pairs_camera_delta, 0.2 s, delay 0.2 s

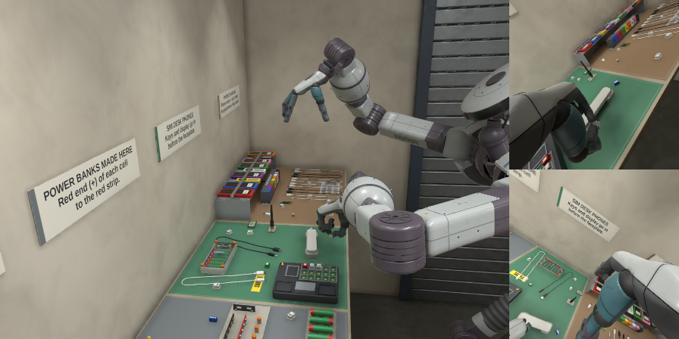R 189 -192 1490, 5 95 31, -98 -2 20, 119, tips 21 -14 152, 30 130 154, 6 130 155. L 279 241 1480, 4 95 32, 80 16 -58, 0, tips 24 -42 133, 27 -71 136, 9 -55 79. Base. Camera 773, -4 -95 -31

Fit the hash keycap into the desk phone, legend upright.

R: position x=+0 y=+0 z=+0 rotation rx=+0.1 ry=+0.0 rz=+0.0 thumb thumb_x=+0 thumb_y=+0 thumb_z=+0 index index_x=+0 index_y=+0 index_z=+0 middle middle_x=+0 middle_y=+0 middle_z=+0 | L: position x=-18 y=+47 z=-108 rotation rx=-1.9 ry=-20.2 rz=-6.9 grip=-1 thumb thumb_x=+1 thumb_y=-4 thumb_z=-2 index index_x=+1 index_y=+4 index_z=-2 middle middle_x=+0 middle_y=+0 middle_z=+0 | base forward=+0 left=+0 turn_left=+0.0
